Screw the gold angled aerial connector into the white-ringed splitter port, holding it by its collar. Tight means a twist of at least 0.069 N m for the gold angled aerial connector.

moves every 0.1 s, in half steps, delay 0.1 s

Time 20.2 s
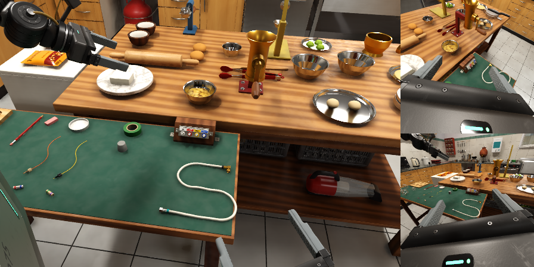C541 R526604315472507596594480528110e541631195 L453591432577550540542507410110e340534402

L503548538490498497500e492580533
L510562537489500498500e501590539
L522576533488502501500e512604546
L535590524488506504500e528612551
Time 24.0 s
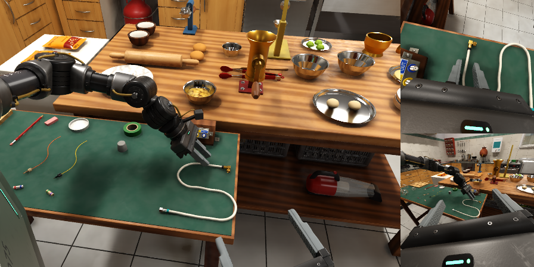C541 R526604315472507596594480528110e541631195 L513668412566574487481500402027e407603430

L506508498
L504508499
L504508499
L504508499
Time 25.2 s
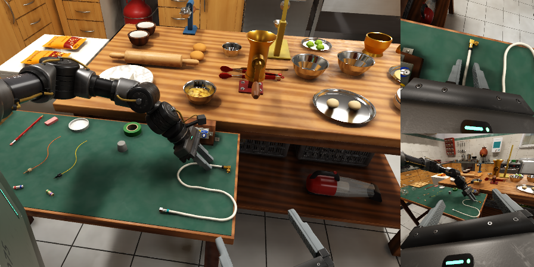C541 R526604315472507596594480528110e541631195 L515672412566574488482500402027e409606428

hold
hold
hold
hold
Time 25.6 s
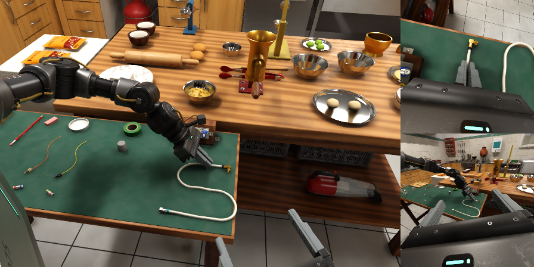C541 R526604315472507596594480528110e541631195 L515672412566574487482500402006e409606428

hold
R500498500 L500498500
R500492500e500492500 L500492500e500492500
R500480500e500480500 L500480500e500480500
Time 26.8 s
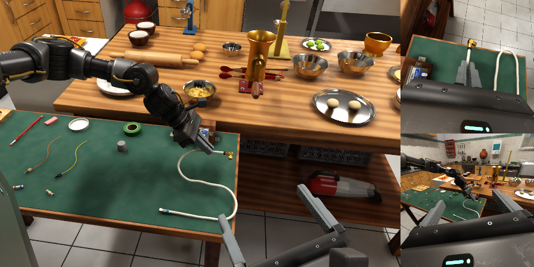C541 R526588315472507596594480529110e542615196 L515656412566574487482500402006e409590429

R500458500e497456500 L500458500e500456500
R500454500e500454500 L499454498e500454500
R500454500e500456500 L500454500e500454500
R499454498e500456500 L500454500e500456500
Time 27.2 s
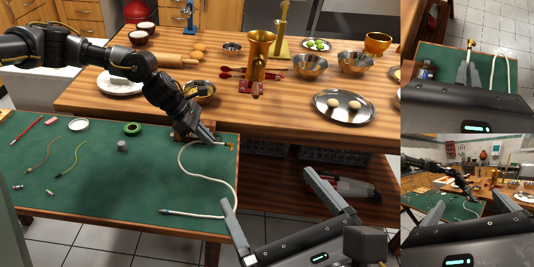C541 R527579315472507596594480528110e542606196 L515647412566574487481500402006e409581429

R499456498e499456498 L500456500e500456500
R500456500e500456500 L500456500e500456500
R500460500e497458500 L500458500e500458500
R500454500e500456500 L500454500e500456500
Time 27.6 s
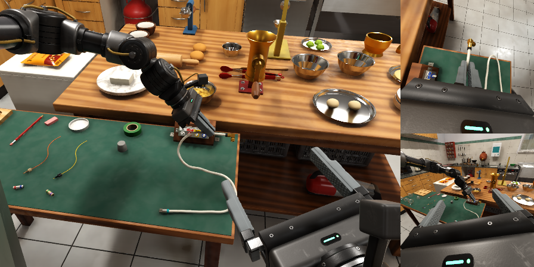C541 R526570315472507596594480529110e542597196 L515638412566574487482500402006e409572429

R500454500e500454500 L499454498e500454500
R500452500e500454500 L500454500e500454500
R500456500e497454500 L500456500e500454500
R500454500e499454498 L500454500e500454500
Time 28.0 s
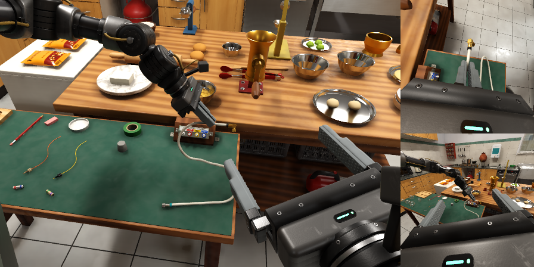C541 R527561315472507596594480528110e542589196 L515629412566574487482500402006e409563429

R500454500e500454500 L500452500e500452500
R499458498e499456498 L500456500e500456500
R499466498e493462498 L500466500e499460498
R500478500e493472498 L499478498e500472497
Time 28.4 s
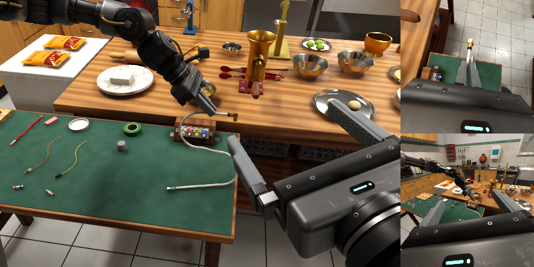C541 R527552315472507596594480528110e542579196 L515620412566574487482500402006e409554429

R500488500
hold
hold
hold
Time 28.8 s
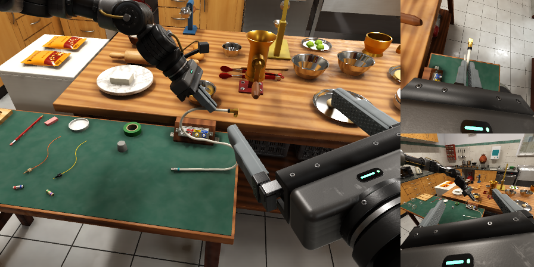C541 R526549315472507596594480529110e541576195 L515618411566574487482500402006e409551428

hold
hold
hold
hold
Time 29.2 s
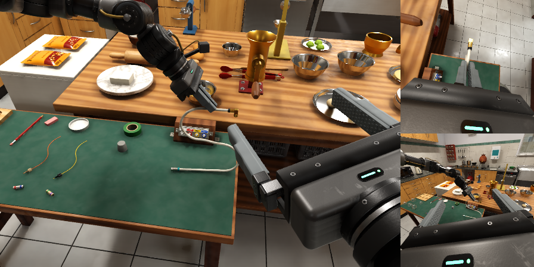C541 R526549315472507596594480528110e541576195 L515617412566574487482500402006e409551428

hold
L500498500
hold
hold
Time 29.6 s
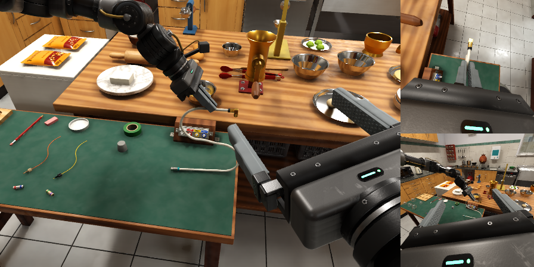C541 R527549315472507596594480528110e541576195 L515617412566574487482500402006e409551428

hold
hold
hold
hold
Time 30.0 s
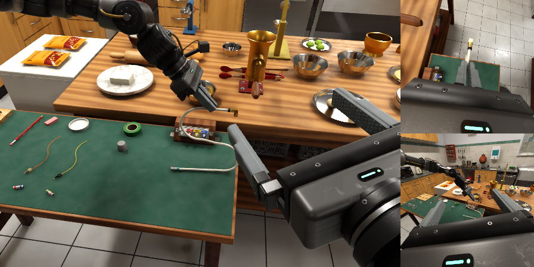C541 R527549315472507596594480528110e541576195 L515617412566574487482500402006e409551428

hold
hold
hold
hold
hold
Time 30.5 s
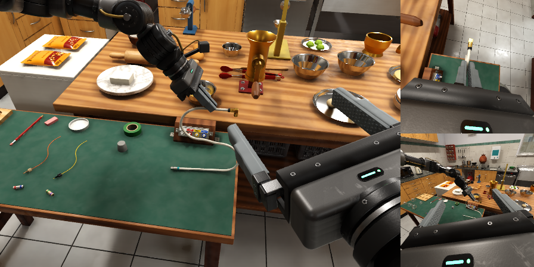C541 R527549315472507596594480528110e541576195 L515617412566574487482500402006e409551428

hold
hold
hold
hold
hold
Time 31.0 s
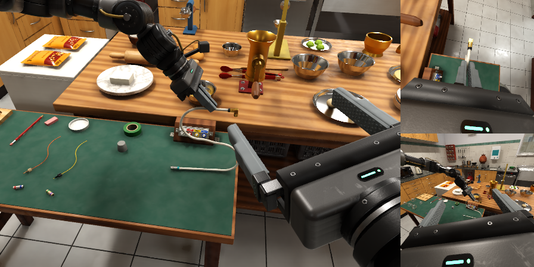C541 R527549315472507596594480528110e541576195 L515617412566574487482500402006e409551428

hold
hold
hold
hold
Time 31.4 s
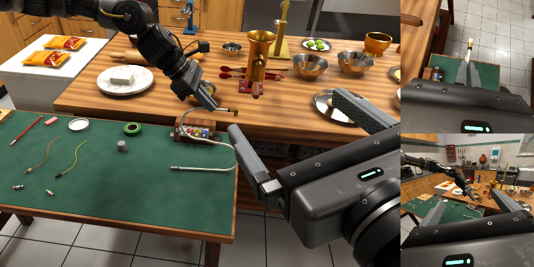C541 R527549315472507596594480528110e541576195 L515617412566574487482500402006e409551428

hold
hold
hold
hold
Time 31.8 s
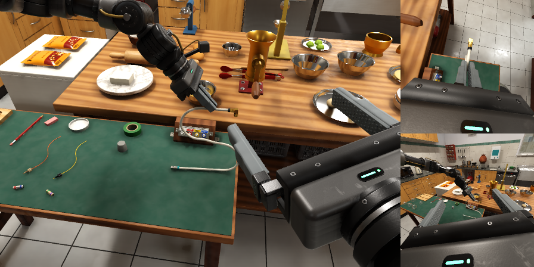C541 R527549315472507596594480528110e541576195 L515617412566574487482500402006e409551428

hold
hold
hold
hold
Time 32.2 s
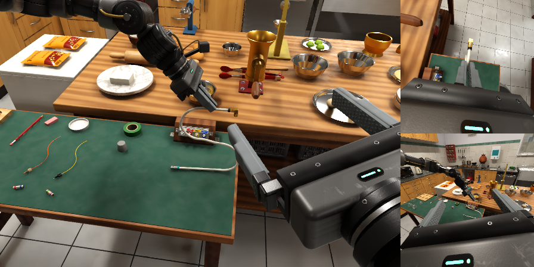C541 R527549315472507596594480528110e541576195 L515617412566574487482500402006e409551428

hold
hold
hold
hold
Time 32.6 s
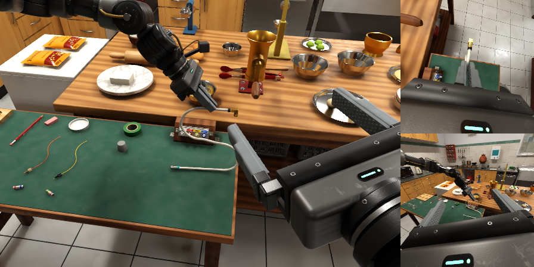C541 R527549315472507596594480528110e541576195 L515617412566574487482500402006e409551428

hold
hold
hold
hold
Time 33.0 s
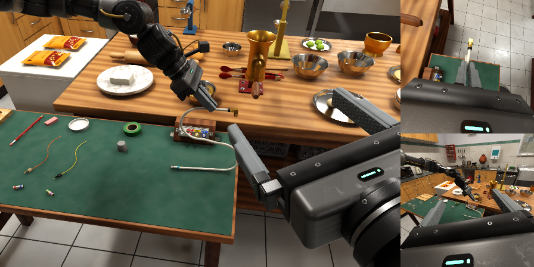C541 R527549315472507596594480528110e541576195 L515617412566574487482500402006e409551428

hold
hold
hold
hold
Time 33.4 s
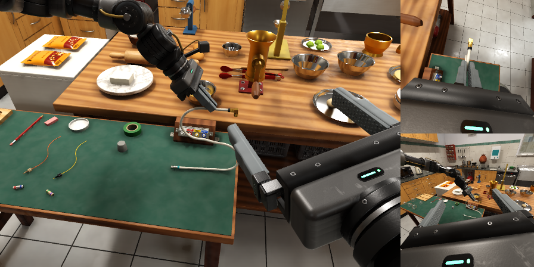C541 R527549315472507596594480528110e541576195 L515617412566574487482500402006e409551428

hold
hold
hold
hold
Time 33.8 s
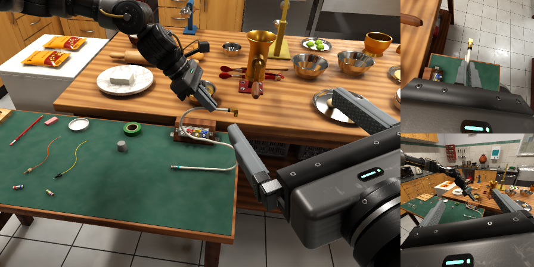C541 R527549315472507596594480528110e541576195 L515617412566574487482500402006e409551428

hold
hold
hold
hold
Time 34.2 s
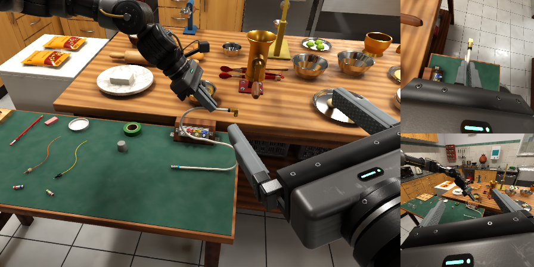C541 R527549315472507596594480528110e541576195 L515617412566574487482500402006e409551428

hold
hold
hold
hold
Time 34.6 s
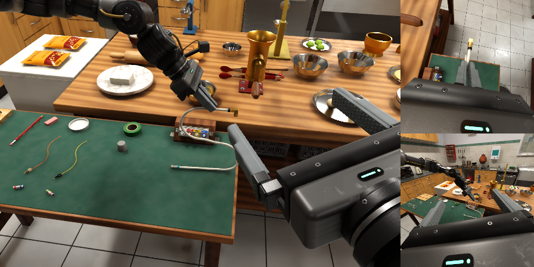C541 R527549315472507596594480528110e541576195 L515617412566574487482500402006e409551428

hold
hold
hold
hold
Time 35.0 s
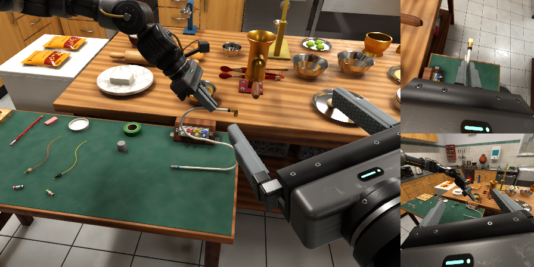C541 R527549315472507596594480528110e541576195 L515617412566574487482500402006e409551428

hold
hold
hold
hold
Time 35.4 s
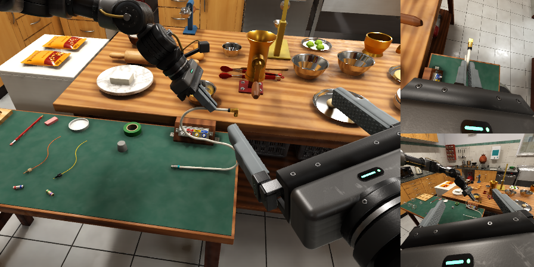C541 R527549315472507596594480528110e541576195 L515617412566574487482500402006e409551428

hold
hold
hold
hold
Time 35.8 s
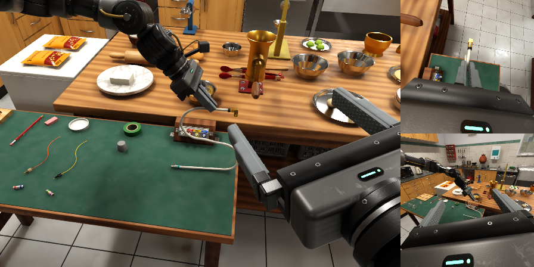C541 R527549315472507596594480528110e541576195 L515617412566574487482500402006e409551428

hold
hold
hold
hold
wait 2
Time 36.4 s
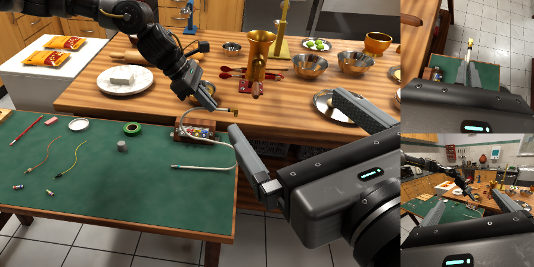C541 R527549315472507596594480528110e541576195 L515617412566574487482500402006e409551428

hold
hold
hold
hold
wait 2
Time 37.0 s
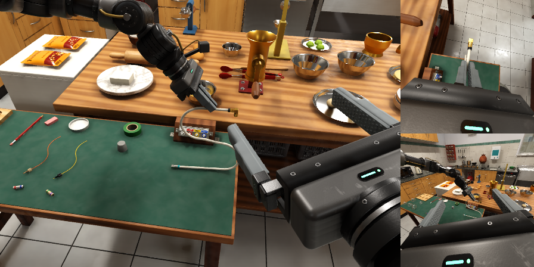C541 R527549315472507596594480528110e541576195 L515617412566574487482500402006e409551428

hold
hold
hold
hold
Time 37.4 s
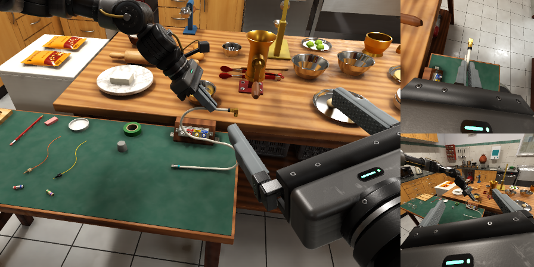C541 R527549315472507596594480528110e541576195 L515617412566574487482500402006e409551428

hold
hold
hold
hold
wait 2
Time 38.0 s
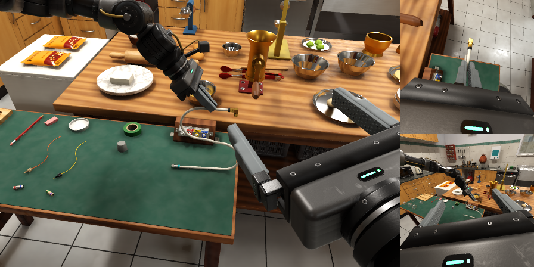C541 R527549315472507596594480528110e541576195 L515617412566574487482500402006e409551428

hold
hold
hold
hold
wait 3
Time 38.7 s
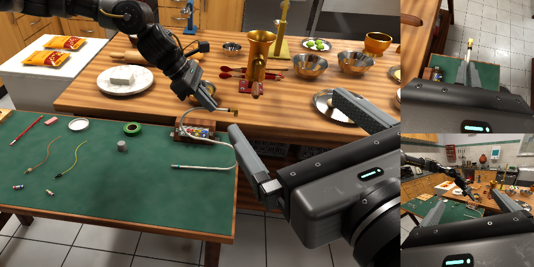C541 R527549315472507596594480528110e541576195 L515617412566574487482500402006e409551428

hold
hold
hold
hold
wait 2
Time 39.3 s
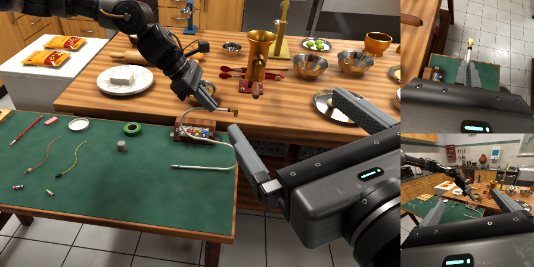C541 R527549315472507596594480528110e541576195 L515617412566574487482500402006e409551428

hold
hold
hold
hold
hold
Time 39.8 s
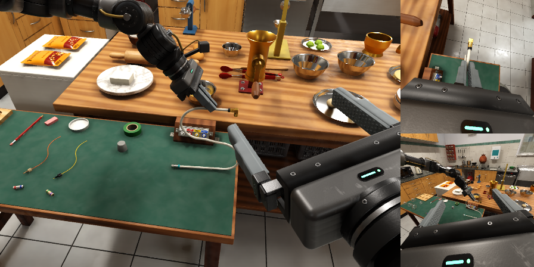C541 R527549315472507596594480528110e541576195 L515617412566574487482500402006e409551428

hold
hold
hold
hold
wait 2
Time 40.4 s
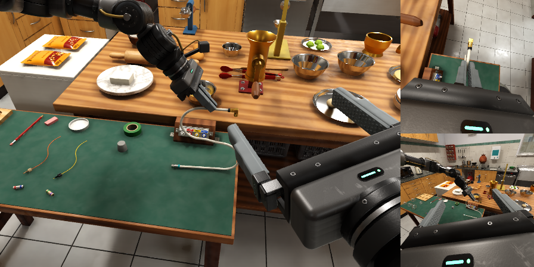C541 R527549315472507596594480528110e541576195 L515617412566574487482500402006e409551428

hold
hold
hold
hold
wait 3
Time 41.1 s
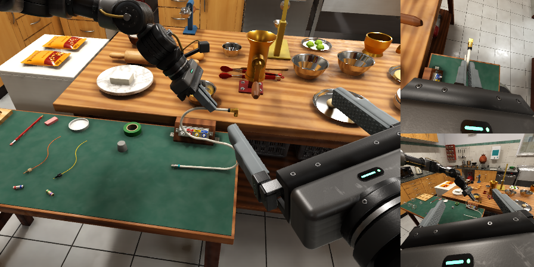C541 R527549315472507596594480528110e541576195 L515617412566574487482500402006e409551428

hold
hold
hold
hold
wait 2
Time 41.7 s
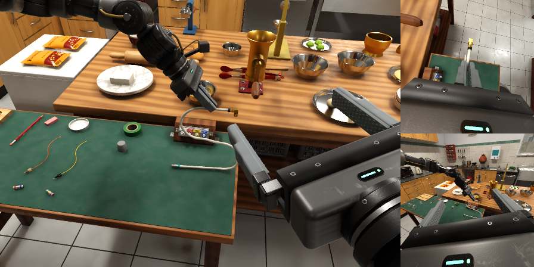C541 R527549315472507596594480528110e541576195 L515617412566574487482500402006e409551428

hold
hold
hold
hold
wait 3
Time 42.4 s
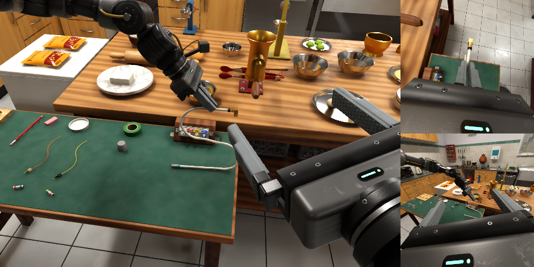C541 R527549315472507596594480528110e541576195 L515617412566574487482500402006e409551428

hold
hold
hold
hold
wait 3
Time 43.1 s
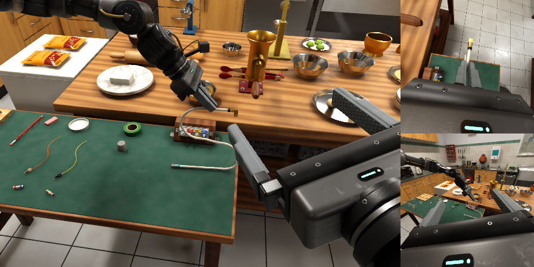C541 R527549315472507596594480528110e541576195 L515617412566574487482500402006e409551428

hold
hold
hold
hold
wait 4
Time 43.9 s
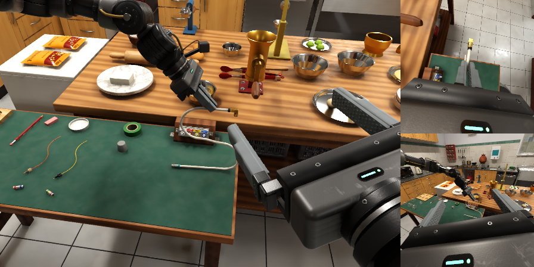C541 R527549315472507596594480528110e541576195 L515617412566574487482500402006e409551428

hold
hold
hold
hold
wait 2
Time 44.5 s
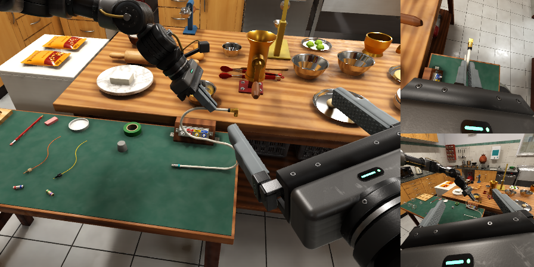C541 R527549315472507596594480528110e541576195 L515617412566574487482500402006e409551428

hold
hold
hold
hold
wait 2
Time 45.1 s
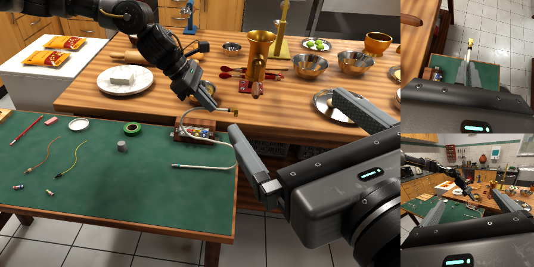C541 R527549315472507596594480528110e541576195 L515617412566574487482500402006e409551428

hold
hold
hold
hold
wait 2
